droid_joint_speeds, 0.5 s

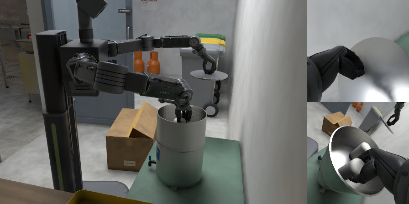R joints 109 63 -124 105 123 -46 -52, 478 -231 292, -1 -2 -100, 26 96 -2, 44, tips 12 12 104, 18 69 105, 3 68 105, -10 62 102, -23 64 92. L joints 95 40 -92 57 91 -56 2, 705 287 387, 0 -1 -100, -97 26 0, 18, tips 12 -23 104, 18 -54 105, 3 -53 105, -10 -48 102, -23 -50 92. Torso joints 663. Base. Camera 346 -1242 772, 2 94 -35, 100 -1 1

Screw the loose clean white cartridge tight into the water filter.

[-0.27, 0.12, 0.34, 0.59, -2.13, -0.36, 3.28, 0.64, 0.002, 0.016, -0.006, 0.000, -0.009, -0.003, 0.002, -0.005, -0.002, 0.000, 0.000, 0.000, 0.000, 0.000, 0.000, 0.00, 0.00, 0.00, 0.00, 0.00, 0.00, 0.00, 0.96, 0.000, 0.000, 0.000, 0.000, 0.000, 0.000, 0.000, 0.000, 0.000, 0.000, 0.000, 0.000, 0.000, 0.000, 0.000, 0.001, 0.000, 0.000, 0.000]
